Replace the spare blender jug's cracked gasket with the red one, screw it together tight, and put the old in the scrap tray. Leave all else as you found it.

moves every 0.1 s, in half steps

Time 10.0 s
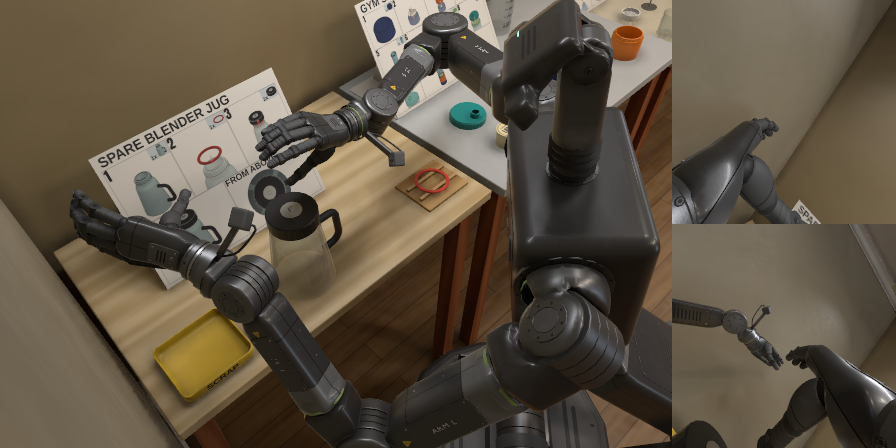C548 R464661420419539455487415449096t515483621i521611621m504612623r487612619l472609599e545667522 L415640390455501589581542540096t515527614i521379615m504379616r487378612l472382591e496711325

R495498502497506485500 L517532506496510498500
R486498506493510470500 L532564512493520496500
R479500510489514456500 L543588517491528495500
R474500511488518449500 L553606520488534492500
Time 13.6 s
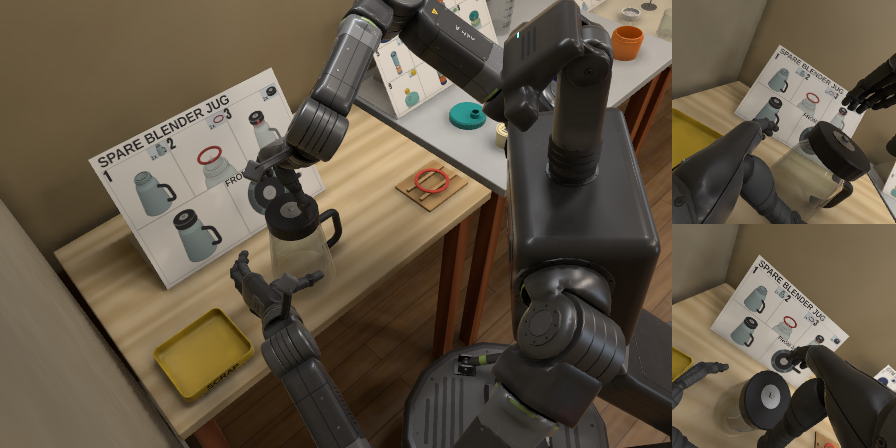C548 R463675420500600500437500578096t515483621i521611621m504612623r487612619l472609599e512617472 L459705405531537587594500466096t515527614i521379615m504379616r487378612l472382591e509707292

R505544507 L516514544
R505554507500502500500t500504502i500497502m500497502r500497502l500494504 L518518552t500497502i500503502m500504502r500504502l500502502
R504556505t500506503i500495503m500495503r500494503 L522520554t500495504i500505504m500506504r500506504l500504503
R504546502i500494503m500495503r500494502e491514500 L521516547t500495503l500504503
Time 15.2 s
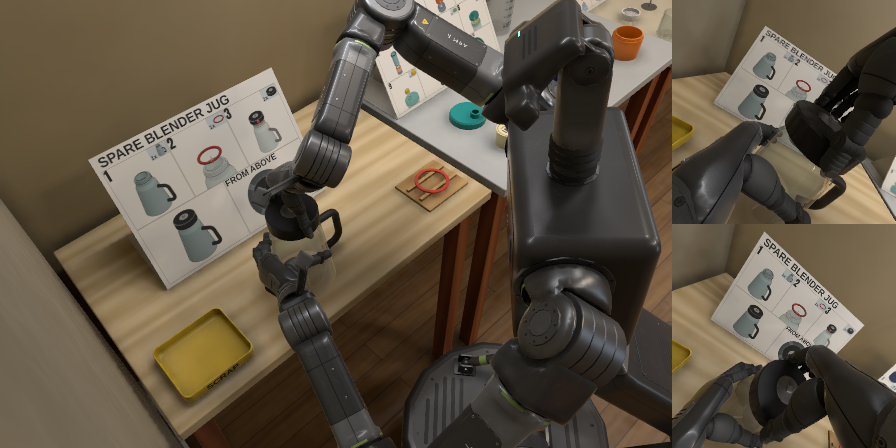C548 R464689421500600500438500579096t515492624i521604625m504601626r488597621l472596606e509622472 L463711420533538587594500465096t515517621i521389622m504393625r488392621l472395602e507714303

Rt501518503 Lt500492503i500507503m500501501r500501500l501504502
Rt501519503i499487503m500495500 Lt501479505i499514505m500505501r500501500
Rt501521503i499487503 Lt501466506i499520506m500509502r500505501
Lt501464505i499522506m500511501r500504501
Rt501523503i499486503m500494500 Lm500511501r500507502
R504500502500496500500
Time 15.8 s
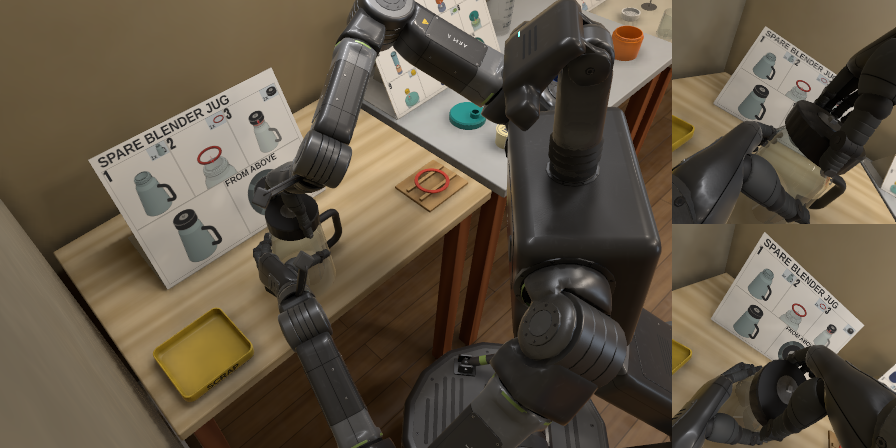C548 R464689421500600500438500578094t515493624i521603625m504601625r488597621l472596606e509622472 L463711420533538587594500465096t515513623i521392623m504393625r487393621l472400604e507714303

R504500502500476500500t501525504i499485504m500493501
R504500502500456500500
R504500502500440500500t498527503i500483504m501492501
R504502502500440500500t493529503i501481504m502493500
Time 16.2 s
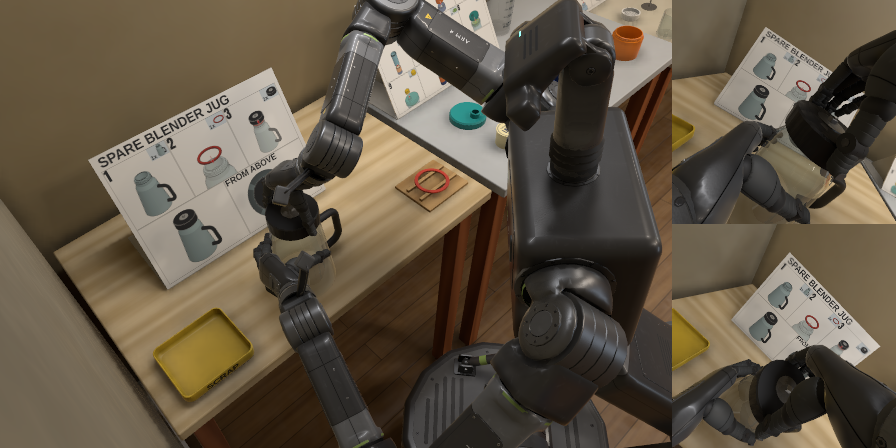C548 R464689421499600500419500558094t521493625i519604625m502601626r487597621l472596606e511623478 L464711420532538587594501465096t516513623i521392623m504393625r487393621l472400604e507714303

R504504502500458500500t490530502i502481504m502492500
Rt489530502i502480504m503491500 Lt499467504
Rt491531502r500496501
hold
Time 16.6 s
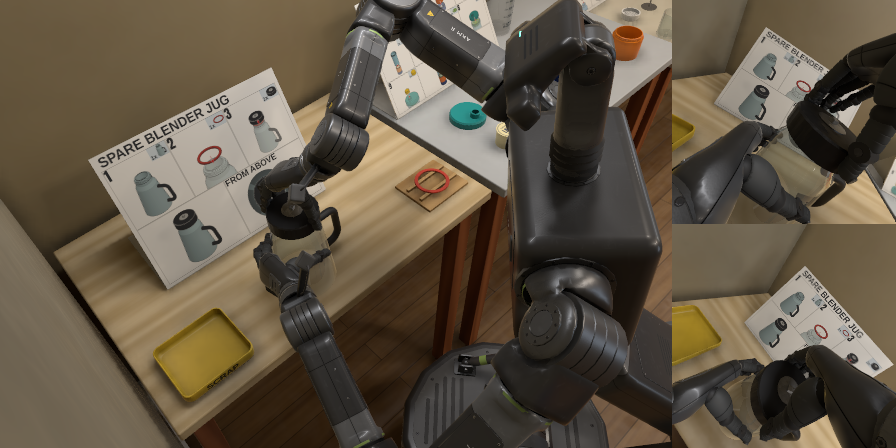C548 R464689421499600500412499548093t515494625i521602625m504601626r487598622l472596606e513624482 L464711420532538587594501465096t516512623i521393623m504393625r487394622l472400604e507714303

hold
R504504502499450497500e521510542 Lt497468504i500518505
R505504503499406497500
R506502505500380500500
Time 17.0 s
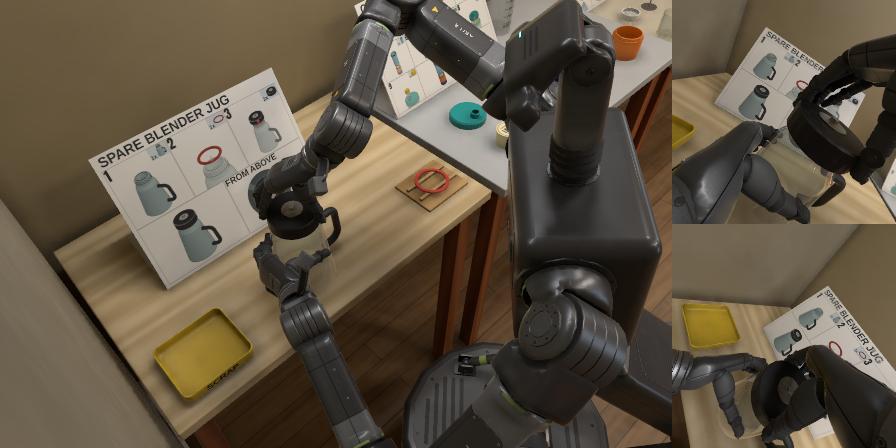C548 R465689421500600500401500512093t512493624i521602625m505601626r487598622l472596606e516625489 L464711420532538587594501465096t516513623i521392623m504394625r487394622l472400604e507714303

R506504505500384500500t500531503i500483504r500495500e549550593
R504502505500390500500e540546568
R502502505501398498500
R502504505500404500500t501532503m500490501r500498500
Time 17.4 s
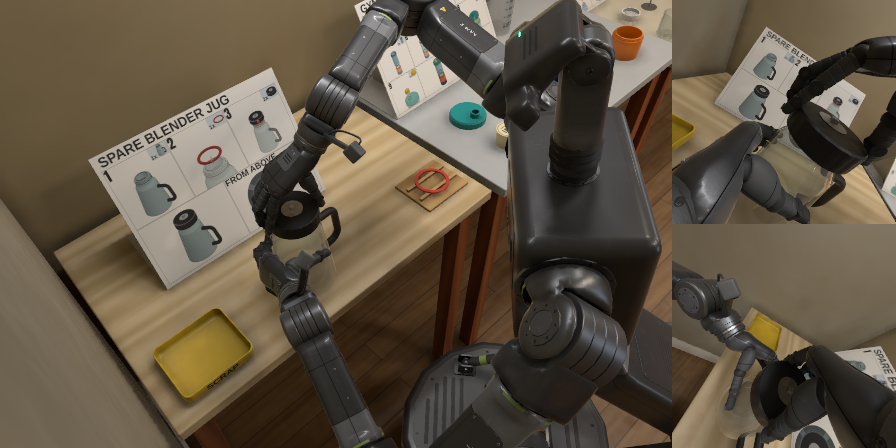C548 R466689421500600500417500444094t513492624i522603625m505601626r487596621l472596606e524634503 L464711420532538587594500466096t516513623i521392623m504394625r487394622l472400604e507715303

R502504505500410500500 Lt496468504r501506502
R502504505500408500500t501532503r501500500
R502504505501406498500
R500504504501398498500e464550479
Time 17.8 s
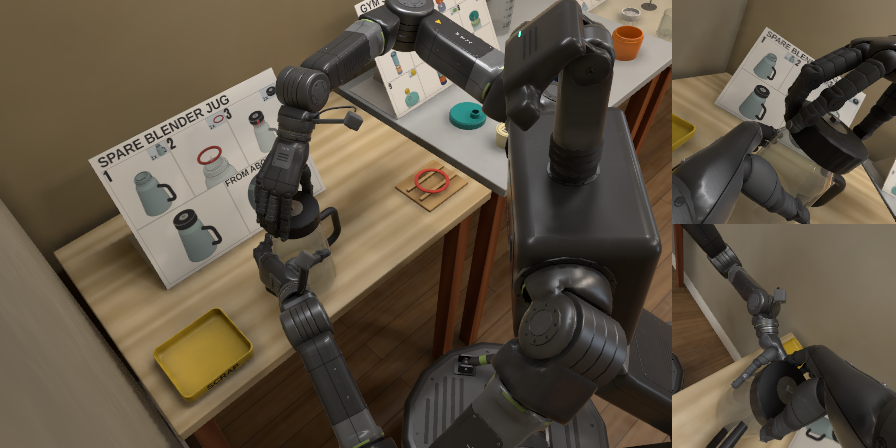C548 R466688422499600499464499407094t515493624i522603625m505601626r488597621l472596606e522644506 L464711420532538587594500466096t515513623i521392623m504394625r487394622l472400604e507715303

R500504504501390498500i498482503m499491500r500497501 L503500504500502500500
R500504504502384501500
R500504504502380501500e432524422
R498504504502376501500m500490500r500496500
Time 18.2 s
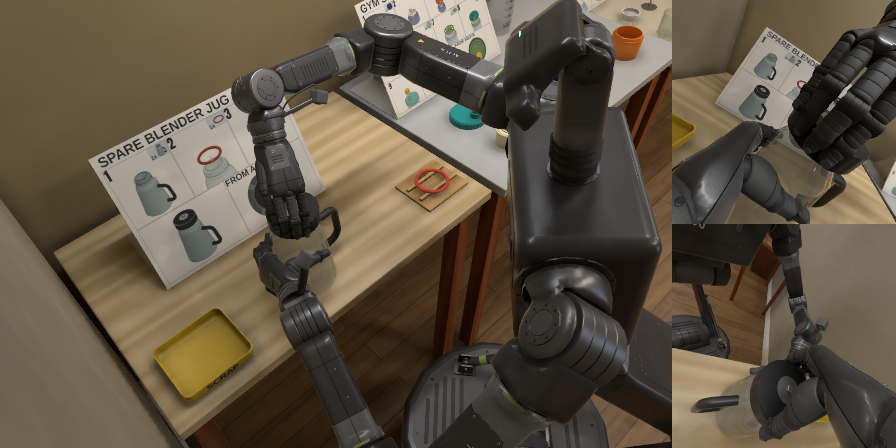C548 R466688423499600499540499408092t516494625i521601625m504601626r487597622l472596606e512652496 L463711420532538587594500466096t515513622i521393624m504394625r487394622l472400604e507714303

R498502504503376499500t498526503i500486503m500491501r501497500
R499502502503410499500t499510502i500494501m500496500r500499500l500501500e455500421
R500504500503456499500t500499500i500500501m500501500r500501500
R503504499502488501500i500501500r500502500
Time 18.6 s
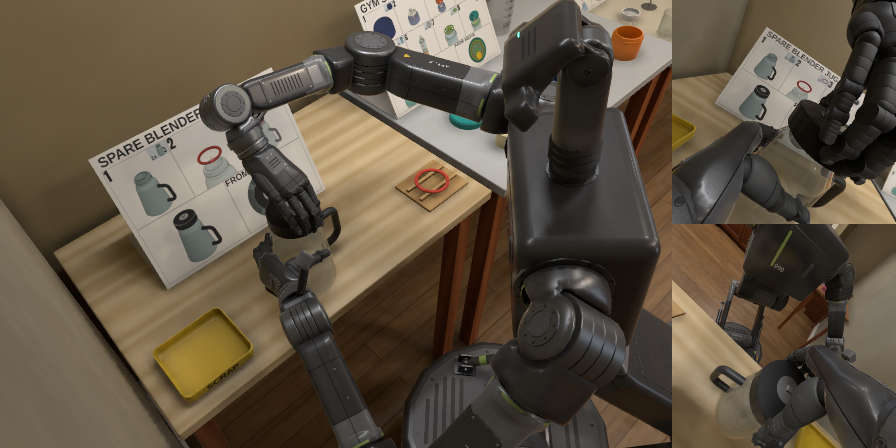C548 R465688423500600499579499438096t518490624i521603625m504602626r487597622l472597606e503652482 L463711420532538587594500466096t515513622i521393624m504394625r487394622l472400604e507715303

R502502501502496501500t499500500m500502500r500503500l500502499
Rt499501500i500501500m500503500r500503500l500502499
R502502501500498500500t498499499i500502499m500505499r500505500l500504498
R502500501500498500500t498491495i500507496m500510496r500513496l500512493 Lt495468503i501517504r501505501
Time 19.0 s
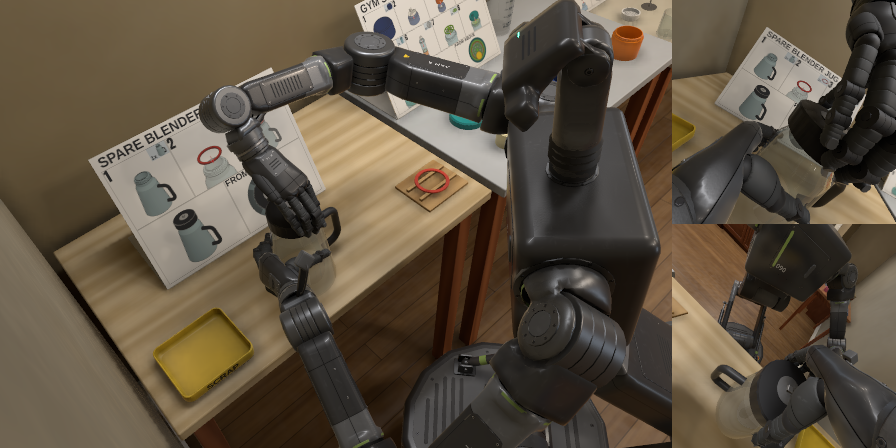C548 R466689423500600499580500439096t517489623i521607624m504606625r487602622l472600604e503652481 L463711420532538587594500466096t515513622i521393624m504394625r487394622l472400604e507715303

R502500501500500500500t497489494i500507495m500508496r500512496
R502500501500534500500t498492496i500507495
R504498500500580500500t500499499i500505496l500503498e539500569
R506496501499612502500t499502501i500501499r500501500
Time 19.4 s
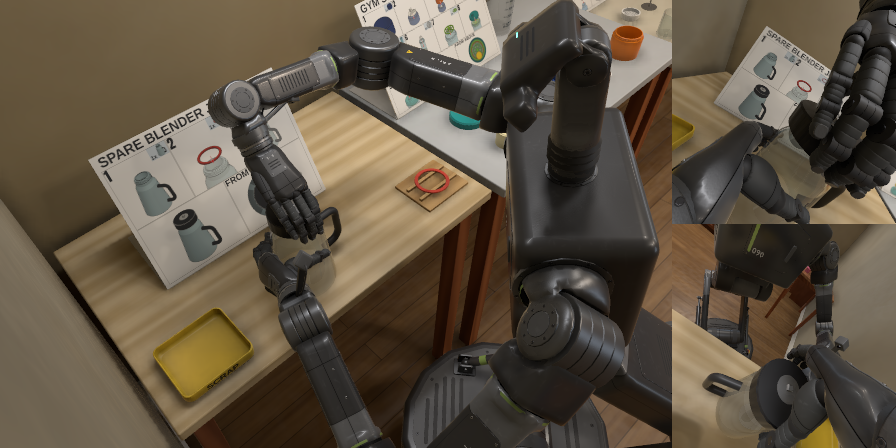C548 R465689423500600500556500417096t515480619i521614619m504613622r487612618l472610598e505652487 L463711420532537587594500465096t515514622i522392623m504395625r488395622l472400604e507715303

R505496498499624502500i500499501e570484596
R504496497497622501500t501500500
R502494496497618501500t501500500
R503496495497610501500e555456546 Lt497468504i499518505
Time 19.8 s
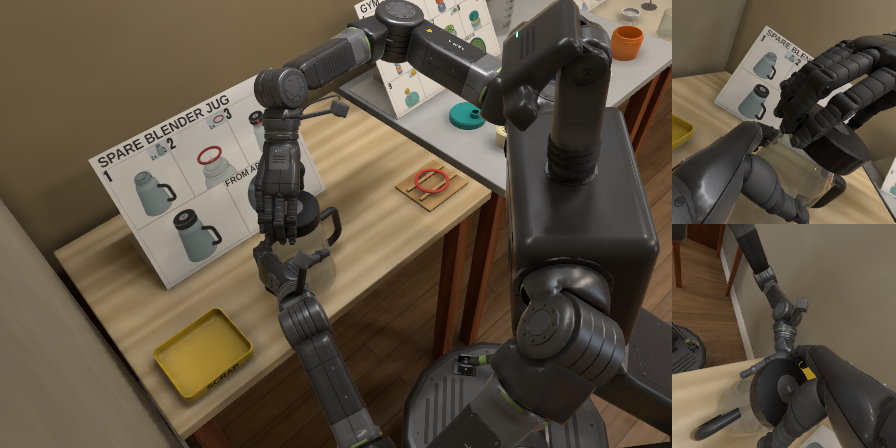C548 R466689422500600501480501402096t515481619i521613620m504613622r487613618l472611598e518648502 L463711420533537587594499465096t514513622i522392623m504395625r488395622l472400604e507714303

R503496495497600501500
R502496496497594501500
R499496497497588501500
R500496496497588501500e508442484
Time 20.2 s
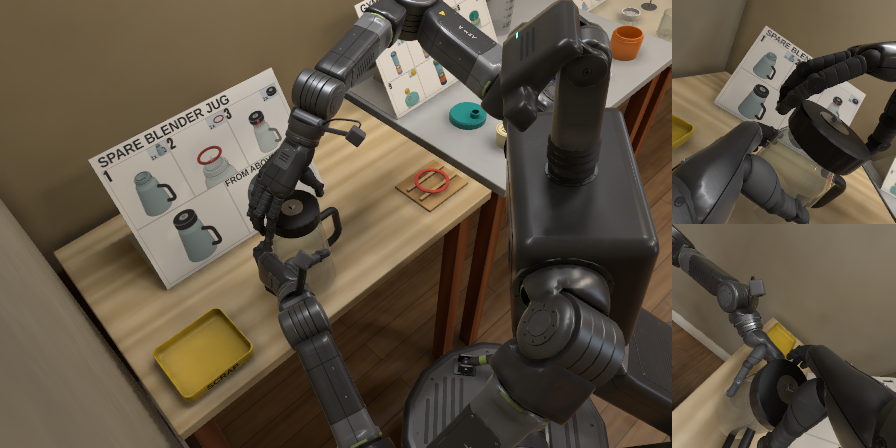C548 R465689422500600500426500433096t515482619i521613620m504613622r487613618l472611598e525638506 L463711420533537587594500465096t514514622i521393624m504395625r488395622l472400604e507715303

R500498496500590500500
R501496498500596500500
R499498497500604500500
R498498499500612500500e458450420
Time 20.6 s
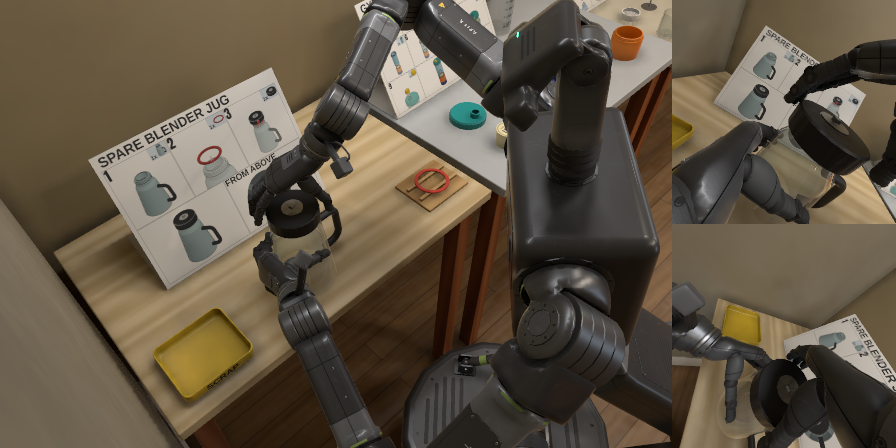C548 R465689421500600499400500492096t515482619i521613620m504613622r487613618l472611598e522628498 L463711420533537587594500465096t514514622i521393624m504395625r488395622l472400604e507714303

R496498498500618500500
R497496501500624500500e451458389
R499498502501624498500
R501498503501598498500t500504503i500496503m500495503r501495503l500491506 Lt498468504r500505501
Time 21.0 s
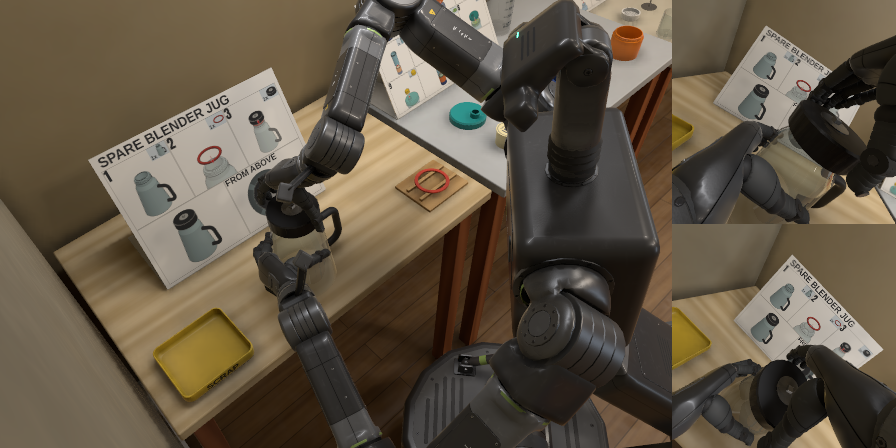C548 R464689422499600499426500567096t515482620i521613620m504613622r487613618l472610598e513620479 L463711420533537587594500465096t514514622i522393624m504395625r488395622l472400604e507714303

R503498499501556498500
R504500500501520498500t500506503i500494504m500495503r500495503
R504498502t500508502i500492503m500495501r500495501l500497502
R504498502500502500500t500506502i500497501m500495501r500495501l500496502
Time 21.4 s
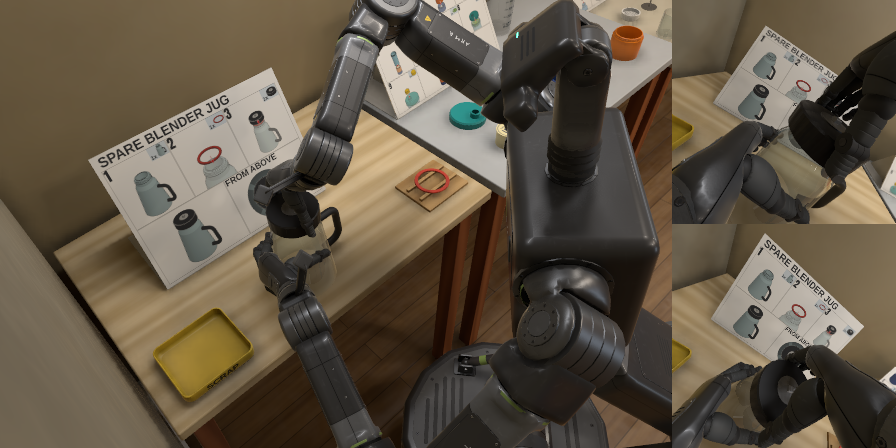C548 R464689422500600500437500578096t515489623i521607624m504606625r488606621l472601604e510620473 L463711420533537587594500465096t515514622i521393624m504395625r488395622l472400604e507714303

Rt500499500r500495500
Rm500494500r500495500
R503500499500502500500r500495500l500499501
Rm500495500r500495500
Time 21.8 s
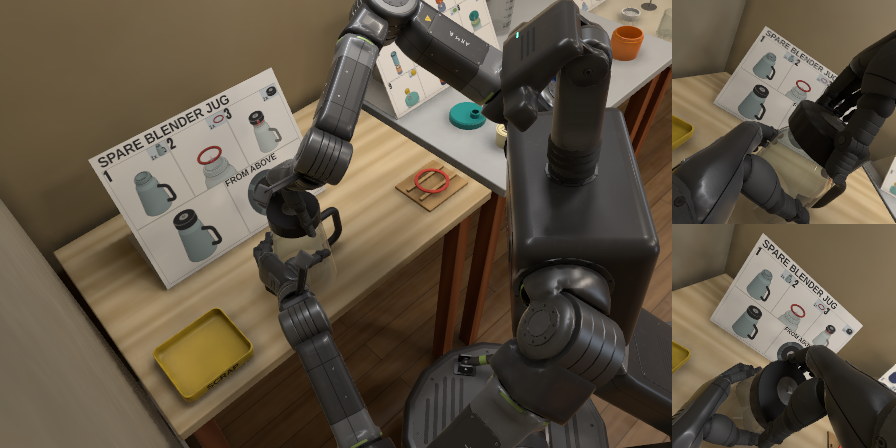C548 R464689422499600500438500579096t515485622i521606624m504600625r488599622l472598606e510620472 L464711420533537587594500465096t515514622i522393624m504395625r488395622l472400604e507714303

Rt500508502i500496501m500499500r500498500
R505500498501476498500t501521505i499490503m500496501l500501500
R506500496501432498500t501533505i499484504m500492501e523500552
R508498497498396499500t500534504i499482504m500490500
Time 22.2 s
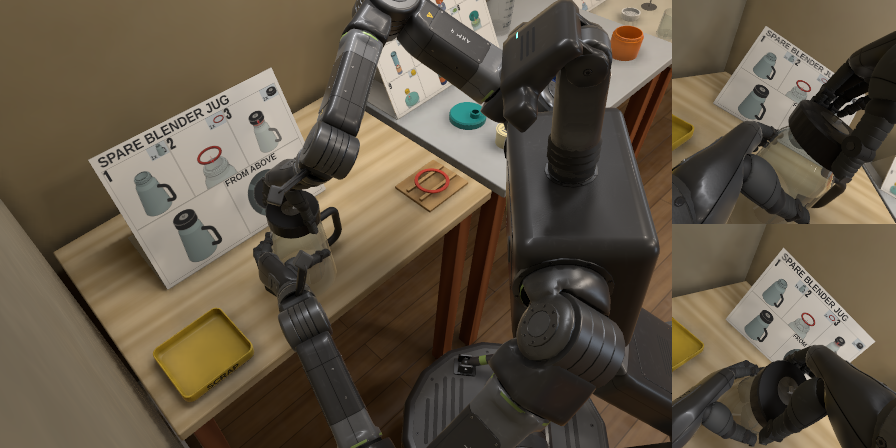C548 R464689421500600500420500559096t515491624i521605624m504600626r488598622l472598606e512620476 L463711420533537587594500465096t515514622i521393624m504395625r488395622l472400604e507714303

R509500500498378499500i500482504e546528607
R509500500500378500500m501490500e548540608
R508500502500380500500e550546600
R508500502499386502500i499482504e543552583
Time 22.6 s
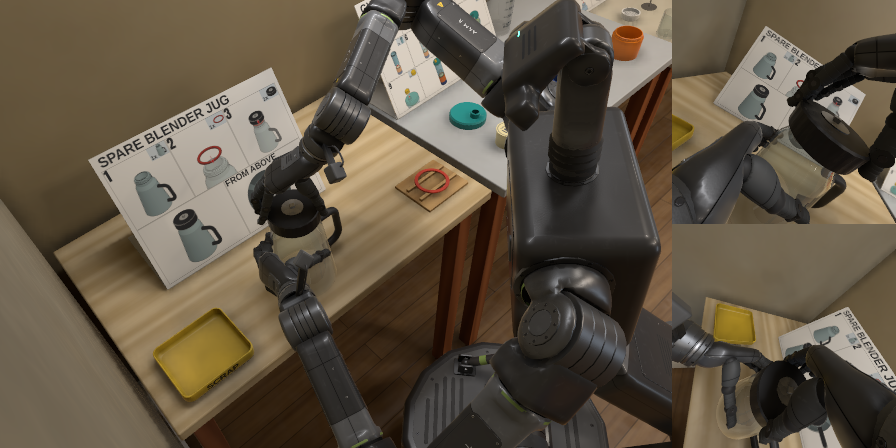C548 R465688421500600500401500484096t515491624i522605624m504599625r488598622l472598606e520626495 L464711420532537587594500465096t515514622i521393624m504395625r488395622l472400604e507714303

R507500504499396502500e534550565 Lt499468504i500516504m500510501r500505501
R505500503500404500500
R504500505500410500500
R504500505500412500500
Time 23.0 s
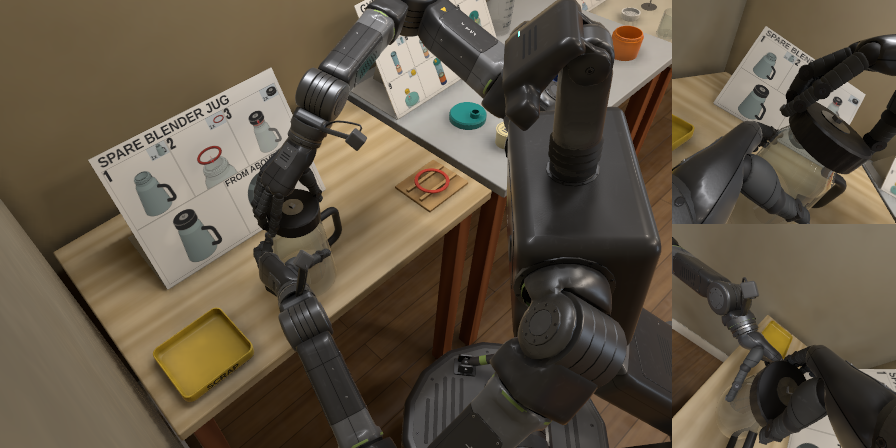C548 R466688421500600500430500429096t515491624i522605624m504599625r488598622l472598606e525635505 L464711420532537587594500465096t515514622i522392623m504395625r487395622l472400604e507714303

R504500506499408502500
R502500505500402500500
R501500507500396500500
R499500506500390500500e445542454
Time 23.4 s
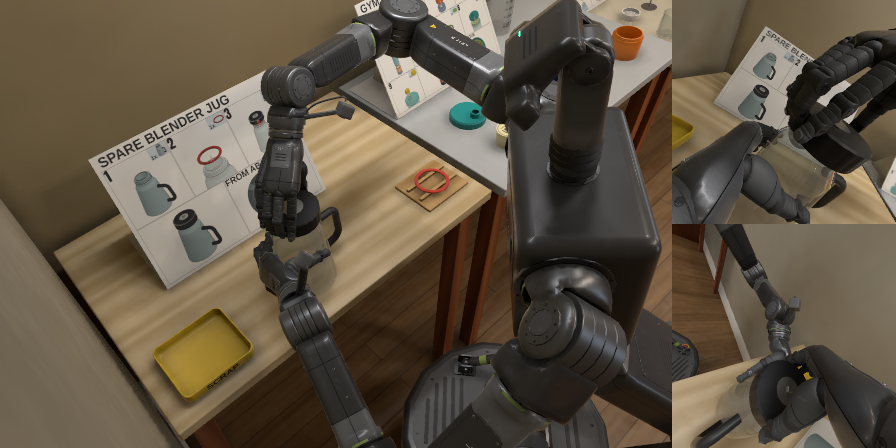C548 R466688422500600500488500401096t516491624i522605624m504599625r488598622l472598606e520646504 L464711420532538587594500465096t515514622i522392623m504395625r487395622l472400604e507714303

R499500506500380500500t498531503
R497500505500378500500e432520418
R497500505500376500500
R495500504500388500500t498520503i499488503m500494500e443502405
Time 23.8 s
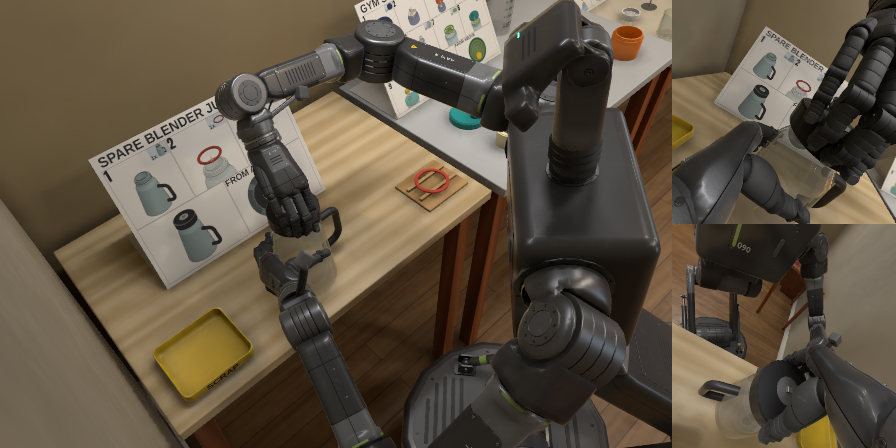C548 R466688423500600499564500423096t516491624i522605624m504599625r488598622l472598606e507651489 L464711420532537587594500465096t515514622i522392623m504395625r487395622l472400604e507715303

R496500503500428500500t500504501i500497501m500498500
Rt500499500i500501500m500501500r500501500
Rt500499500i500502499m500502500r500502500l500501499
Rt499499500i500502499m500502500r500503500l500502499
Rt499499500i500502499m500502500r500503500l500503499
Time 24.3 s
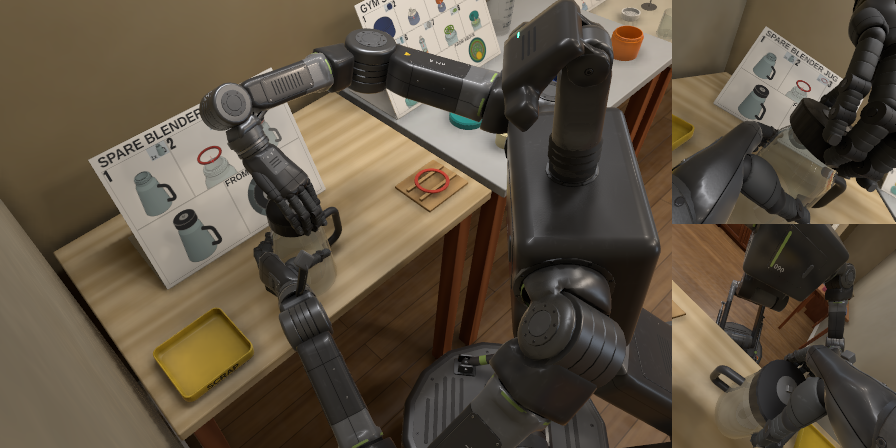C548 R466688423500600499579500438096t517487623i523607624m504602625r488600622l472599605e503651482 L464711420532537587594500465096t515514622i522392623m504395625r487395622l472400604e507715303

Rt498495497i499508496m500508498r500509499l500507496
Rt498491495i498511494m500511497r500513496l500509494 Lt497469504
Rt498491494i498511492l500509494
Rt499496497m500504498l499508495
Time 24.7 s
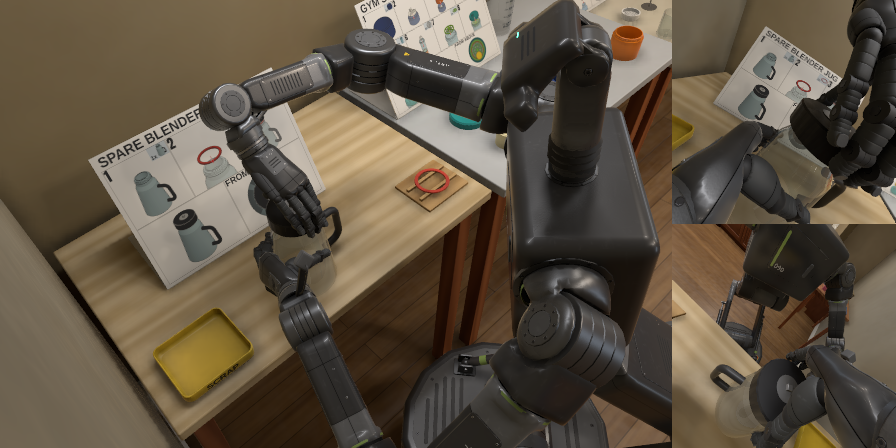C548 R465688423500600500579500438096t515479618i521615620m504612623r488612619l472606601e503651482 L464711420532537587594500465096t515514622i522392623m504395625r487395622l472400604e507715303

R504498500500498500500t499500500i500500499l499506496
R504498500500496500500t500502501i500496503l500503498
R503498499500512500500t500502501i500494504
R503498499500558500500
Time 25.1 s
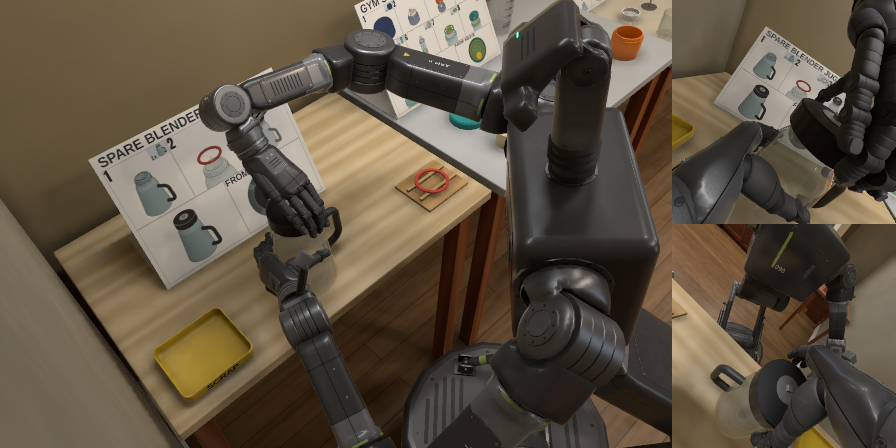C548 R465688423500600500578500437096t515480619i521614620m504612622r488614618l472611598e503651482 L464711420532537587594500465096t515514622i522392623m504395625r487395622l472400604e507715303

R504498500500598500500e549500584
R506498501499618502500t500501500
R504498500497620501500e568478587
R502498496497620501500
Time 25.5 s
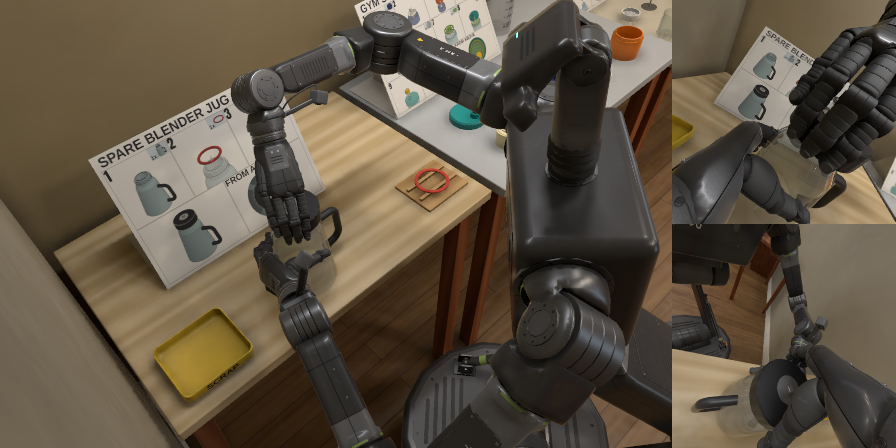C548 R466688423500600501518501402096t515481620i521612621m504612622r488614618l472611598e514649498 L464711420532537587594500465096t515514622i522392623m504395625r487395622l472400604e507715303

R502496496497616501500
R503496495497606501500e550450535
R502496496497596501500
R500496496497590501500
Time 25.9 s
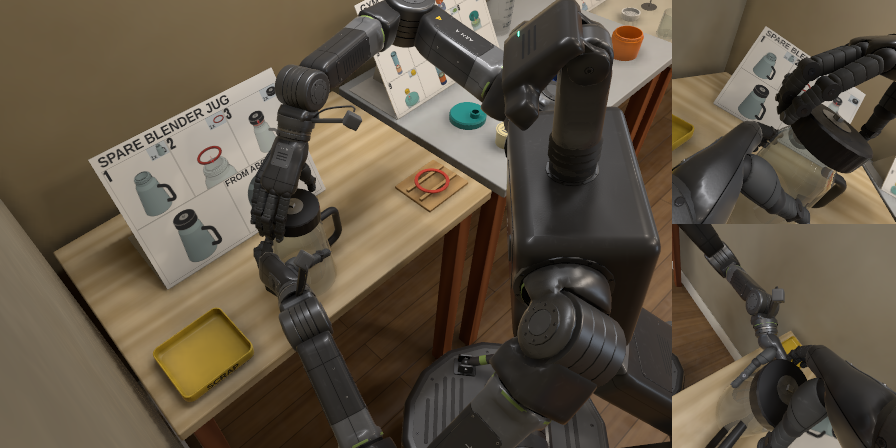C548 R466688422500600500448500414096t515481619i521612621m504612622r488614618l472611598e524640506 L464711420532538587594500465096t515514622i522392623m504395625r487395622l472400604e507714303

R500498496500588500500
R499498497500590500500e501438471
R499498497500592500500
R498498499500598500500
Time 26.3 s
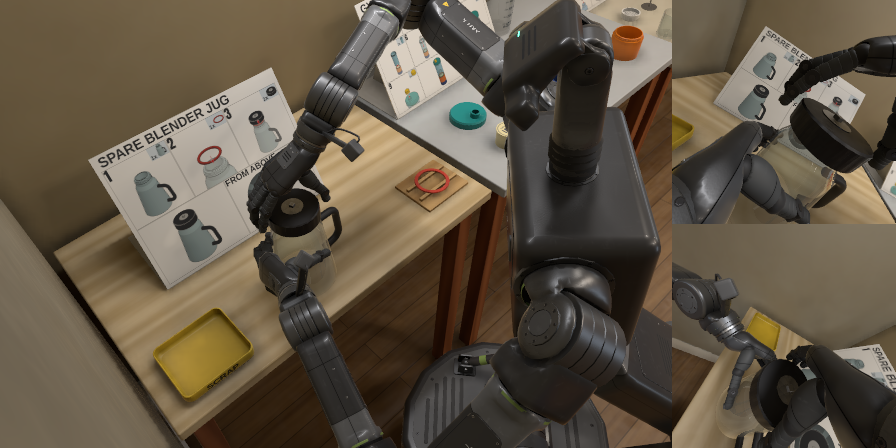C548 R465688422500600500409500459096t515481619i521612621m504612622r488614618l472611598e525629501 L464711420532537587594500465096t515514622i522392623m504395625r487395622l472400604e507714303

R499496497500604500500e467448429
R498496499500614500500
R498496499500620500500e455454396
R497498501500622500500
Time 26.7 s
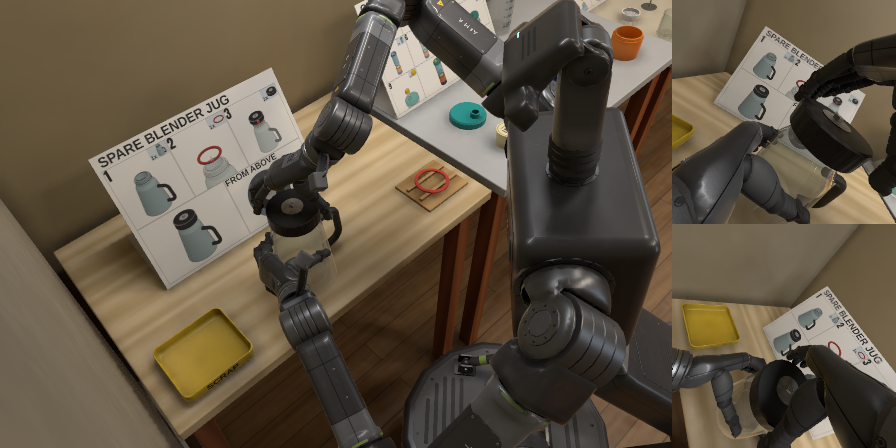C548 R465688422500600499405500531096t515481619i521612621m504612622r488614618l472611598e517620486 L464711420532537587594500465096t515514622i522392623m504395625r487395622l472400604e507715303

R499498502500618500500t500503501i500498501m500498501r500498501l500493505e458478393
R502500501501582498500t500505503i500495503m500495503r500495503l500491506
R504498502501540498500
R504500502t500504502i500495502m500495502r500495503l500496503 Lt496469504i499516504r501506501
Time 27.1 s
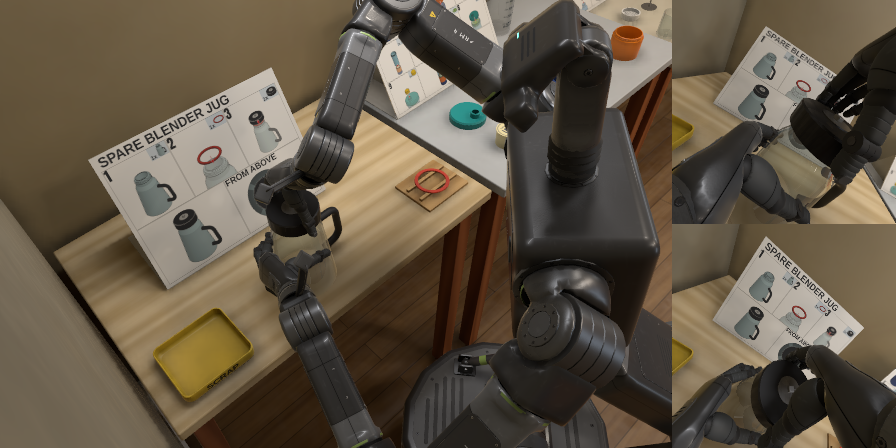C548 R464688422499600499437500578096t515485622i521609623m504609624r488610620l472603603e512617471 L464711420532537587594500465096t515514622i522392623m504395625r487395622l472400604e507715303

Rt500506502i500495502m500495501r500495502l500497502
R502500501500502500500t500506502m500495501r500495501l500496502
R502498501t500503501m500495500r500495500l500496502
Rt500498499i500502499m500495500r500496500
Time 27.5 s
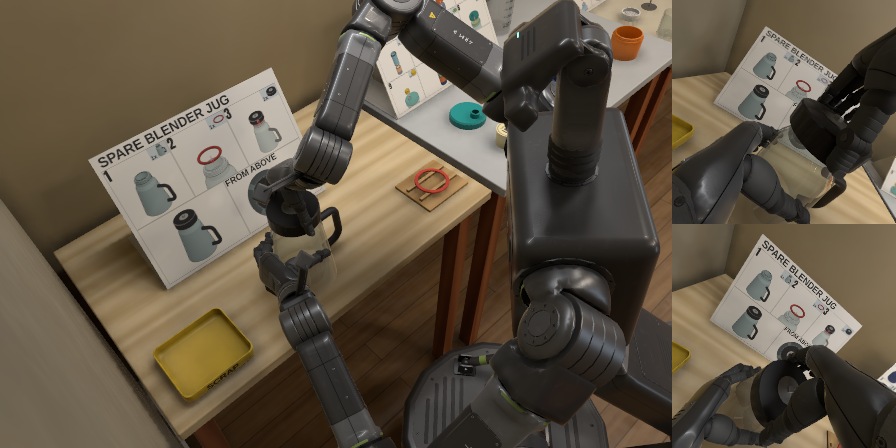C548 R464688422499600499438500579096t514489623i521606624m505603625r488604622l472598606e512617471 L464711420532537587594500465096t515514622i521392623m504395625r488395622l472400604e507715303

Rm499495500r500495500
R504498502500502500500t501504501i500498500m500499500r500497500l500502499
R504498500500498500500t501517504i500491503m500496501
R504498500500460500500t501529505i500485504m500492501
